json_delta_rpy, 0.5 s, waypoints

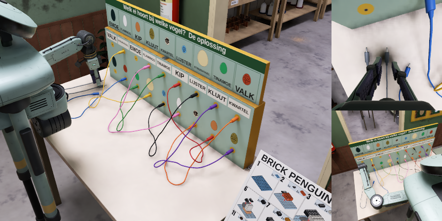R 627 412 43, 11 -3 -99, -26 -97 0, 26. Base. Camera -58 -990 922, 52 63 -58, 77 -64 0

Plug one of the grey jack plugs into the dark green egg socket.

{"arm": {"position": {"x": 0.9, "y": -0.9, "z": -21.5}}, "base": {"forward": 0.2, "left": 0.0, "turn_left": 0.0}}
